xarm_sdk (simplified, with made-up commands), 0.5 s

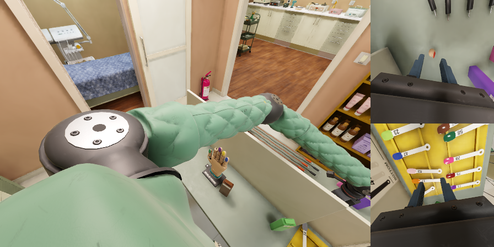R 516 -296 953, 0 0 -100, -100 3 0, 38. L 810 -184 888, 0 0 -100, 93 -37 0, 38. Base. Head 53 46. Camera 114 57 1675, 41 56 -72, 80 -60 -1
right.set_servo_cartesian([516.4, -295.8, 953.3, 180.0, 0.2, -91.7])
right.set_gripper_position(295)
left.set_servo_cartesian([809.6, -184.4, 887.7, -179.8, 0.1, 68.0])
left.set_gripper_position(295)
base.move(0.0, 0.0, 0.0)
head.move(53.0, 46.1)

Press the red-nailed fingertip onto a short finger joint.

right.set_servo_cartesian([516.8, -295.8, 953.0, 180.0, 0.2, -91.7])
left.set_servo_cartesian([808.6, -183.9, 846.5, -179.8, 0.0, 68.0])
base.move(-0.1, 0.0, 0.0)
head.move(52.9, 46.0)
